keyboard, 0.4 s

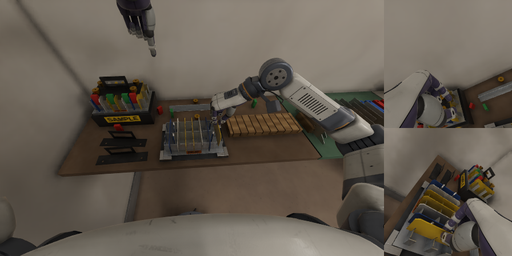R 94 360 315, -9 100 1, -99 -9 7, 0, tips 15 39 124, 17 51 125, 7 45 63, -10 43 56, -22 42 51. L -114 148 412, 1 100 0, 23 0 -97, 4, tips 15 -33 125, 15 -61 125, 6 -44 74, -10 -40 66, -21 -39 60. Base. Head -4 52. Camera 477, 0 78 62, 100 0 0

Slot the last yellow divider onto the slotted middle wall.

R> f9 L> x1
